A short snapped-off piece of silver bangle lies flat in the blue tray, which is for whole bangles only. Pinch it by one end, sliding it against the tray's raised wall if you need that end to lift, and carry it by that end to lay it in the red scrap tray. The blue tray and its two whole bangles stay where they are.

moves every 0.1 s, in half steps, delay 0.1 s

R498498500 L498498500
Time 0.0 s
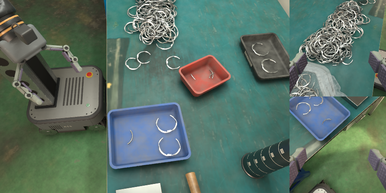C561 R448603316549576458437497423106e357517310 L488595505534560427410498457106e397537515

R510504499502504498500
R530512496506512496460
R559528489512522495460
R584544479514530495460
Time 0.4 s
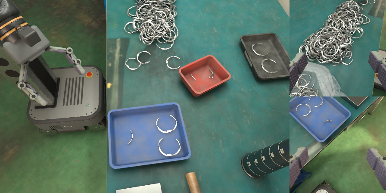C561 R451604315548577457434499425097e358519312 L487595505534560427410498457106e397537515

R603560472516534497468
R611572467516538501500
R609578469515538507500
R603584472513536513500
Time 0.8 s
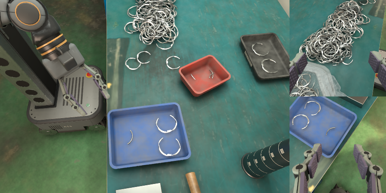C561 R470616310538581455419506442059e374539325 L488595505534560427410498457106e397537515

R586576481511530517500
R565560491509522517500
R538536497505514512500
R516518499
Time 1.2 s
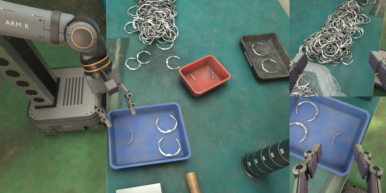C561 R482627307525586455411502454059e390546334 L488595505534560427410498457106e397537515

hold
hold
R498498500
hold
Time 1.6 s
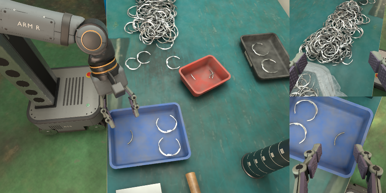C561 R483628307522586455410500456059e396547336 L487595505534560427410498457106e397537515

R500498500
hold
Re500506496 Le498506502
Re496512494 Le496512506
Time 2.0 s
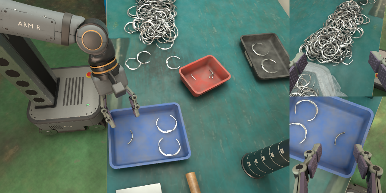C561 R484628307522586455410500456059e396547336 L488595505534560427410498457106e397537515

Re495518490 L496496500e493518507
R498496500e495522488 Le491520509
Re493524485 Le491522511
Re493528483 Le491528513
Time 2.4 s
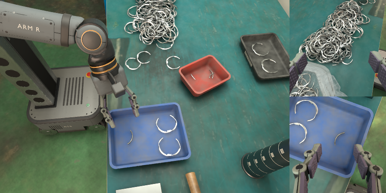C561 R483628307523586455410500456059e394551334 L487595505534560427410498457106e395540517

Re491532481 Le489530515
Re492536477 L498496500e488534519
Re494538475 Le488536519
Re494540473 Le488536521
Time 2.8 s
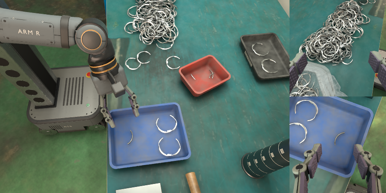C561 R483628307523586455410500456059e392556331 L487595505534560427410498457106e393545520

Re496540474 Le490536521
Re498538472 Le490536521
Re498538472 L498498498e492534521
R498498498e500536470 Le492532521
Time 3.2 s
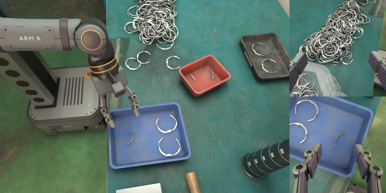C561 R483628307523586455410500455059e391563326 L488595505534560427410498457106e391551524

Re502536470 Le494532522
Re502534470 Le494530522
Re504534470 Le494530522
Re507532468 Le496528522
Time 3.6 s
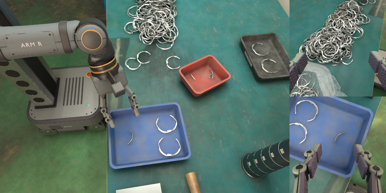C561 R483628307523586455410500456059e391568321 L488595505534560427410498457106e389556528

Re507532468 Le496528522
R498500500e509530467 Le496528522
Re509526469 Le498526520
Re510522473 Le499522516
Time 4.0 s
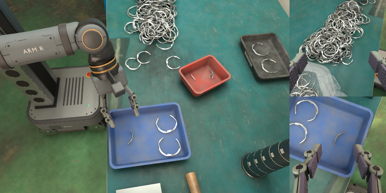C561 R483628307523586455410500456059e391573315 L488595505534560427410498457106e388560532

Re510516479 L498500500e499518512
Re507512485 Le499514508
Re507510489 Le500512506
hold
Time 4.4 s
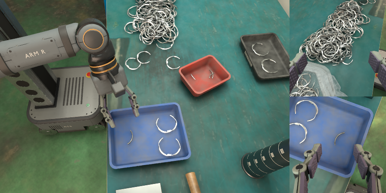C561 R483628307522586455410500456059e392575311 L488595505534560427410498457106e388562534

R498500500
hold
hold
R507510493500500500460
R513522485
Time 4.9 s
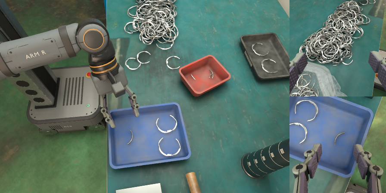C561 R483628307522586455410500456059e392576311 L488595505534560427410498457106e388563534

R520540478
R518554477502498500500
R514558481
R509556489
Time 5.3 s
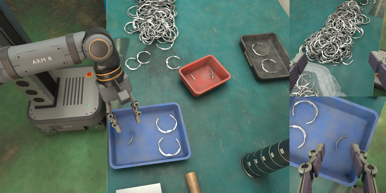C561 R486634304522587455410500456042e394579314 L488595505534560427410498457106e388563534

R505546492500498500500
R502538496
R500530498
R498520500
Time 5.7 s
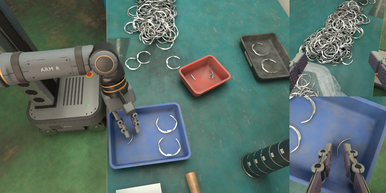C561 R488643303522587456411500454019e395583320 L488595505534560427410498457106e388563534

R498512500
hold
hold
hold
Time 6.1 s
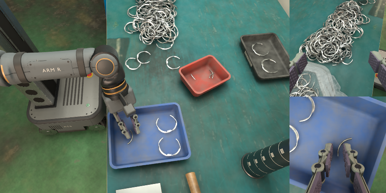C561 R488644303523587455411500454019e395583321 L487595505534560427410498457106e388563534

R496508500502500500490
R496508500502500500490
R496508500502500500490
hold
R498508498502500502486
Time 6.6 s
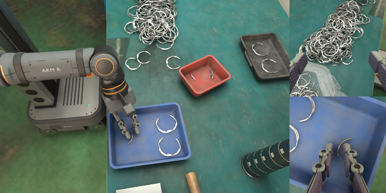C561 R488644303523587456411500454014e395583320 L487595505534560427410498457106e388563534

hold
hold
hold
R496506498500500500500
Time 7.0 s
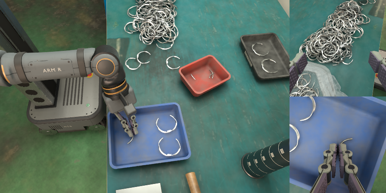C561 R488644303523587456411500454003e395583320 L488595505534560427410498457106e388563534

hold
R496498498
R496484498
R498466498
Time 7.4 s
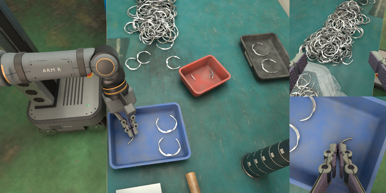C561 R488644303523587456411500454003e395583320 L488595505534560427410498457106e388563534

R502448500
R506438506
R511436511 L496498500
R517444513
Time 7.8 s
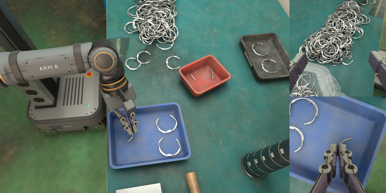C561 R488636303523587456411500454003e396580316 L488595505534560427410498457106e388563534

R517460513
R515476511
hold
hold
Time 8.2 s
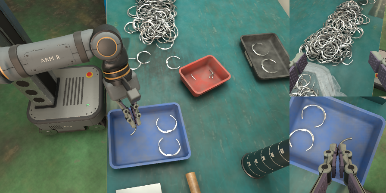C561 R491630305522587456411500454003e398581317 L488595505534560427410498457106e388563534

R498498500
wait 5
R496496498
hold
hold
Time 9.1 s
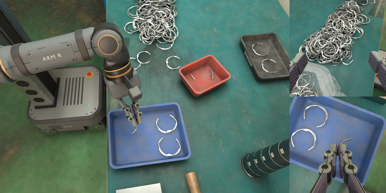C561 R492630306523587456411500454003e398580317 L488595505534560427410498457106e388563534

hold
hold
R511498511500498500500
R526496524500492500500
R553492544502484500500
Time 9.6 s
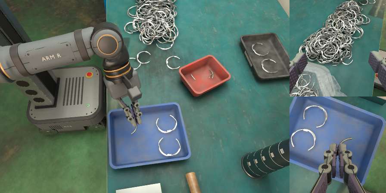C561 R492630306523587456411500454003e400582319 L488595505534560427410498457106e388563534

R571490560502476500500
R590490575502472500500
R600490582502468500500
R605490589500468500500
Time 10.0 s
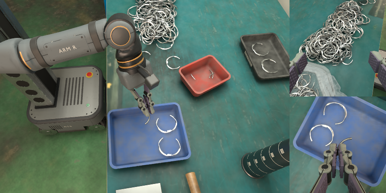C561 R504628316527588460418500443003e410588332 L488595505534560427410498457106e388563534

R605492589500466498500
R607494591500466498500
R605496589500466496500
R603498586500468496500
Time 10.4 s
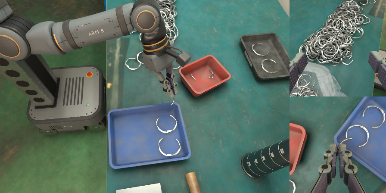C561 R520628329533588465429499430003e421589344 L488595505534560427410498457106e388563534

R600502582500470496500
R592506578500474496500
R583512569500480498500
R564530553
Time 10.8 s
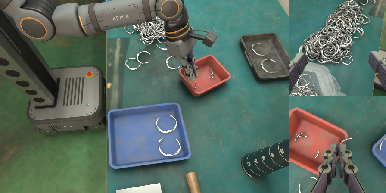C561 R537628343539587472442500419003e434584356 L488595505534560427410498457106e388562534

R545546538500496498500
R522560520
R509560507
R500554498
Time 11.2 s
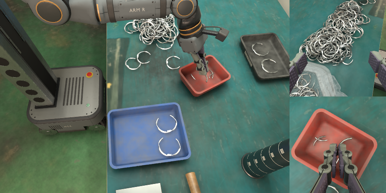C561 R547636351541587473446500416003e443577363 L488595505534560427410498457106e388562534

R496546496
R496534496
R496524498
hold
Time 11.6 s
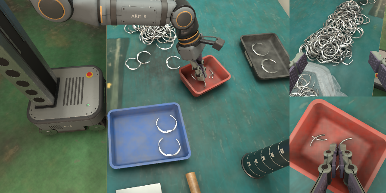C561 R547643351541587473446500416003e444576363 L488595505534560427410498457106e388562534

hold
hold
R496502498500500500510
R496502498500500500507
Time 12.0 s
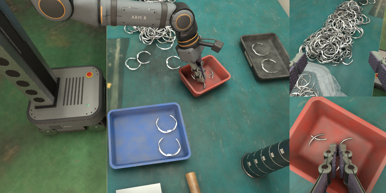C561 R548644351542587473446500416004e444576363 L488595505534560427410498457106e388562534

hold
hold
R496500498
R496490498
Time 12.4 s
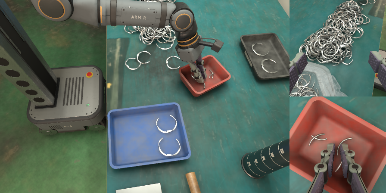C561 R547644351542587473446500416012e444576363 L488595505534560427410498457106e388563534

R496474498
R496446500
R494420500500500500540
R488398505500500500540
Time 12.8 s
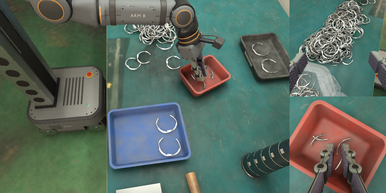C561 R547638351542587473446500416013e442578363 L488595505534560427410498457106e388562534

R479386508500500500540
R473388514500500500540
R467402517500500500537
R469426518
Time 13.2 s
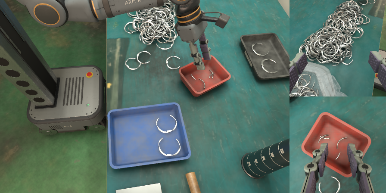C561 R544622353542587473446500416042e439581363 L488595505534560427410498457106e388562534

R473450514
R483472509
hold
hold
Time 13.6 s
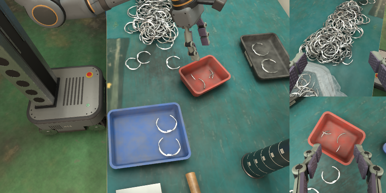C561 R540613356542587473446500416060e437582364 L488595505534560427410498457106e388562534

hold
hold
hold
hold
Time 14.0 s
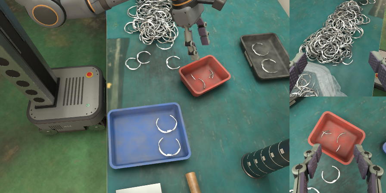C561 R540613356542587473446500416060e437582365 L488595505534560427410498457106e388562534

hold
hold
hold
hold
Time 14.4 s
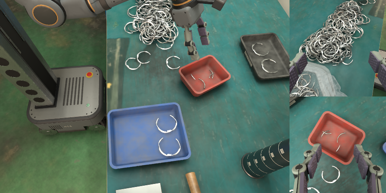C561 R540613356542587473446500416060e437582365 L488595505534560427410498457106e388562534

done
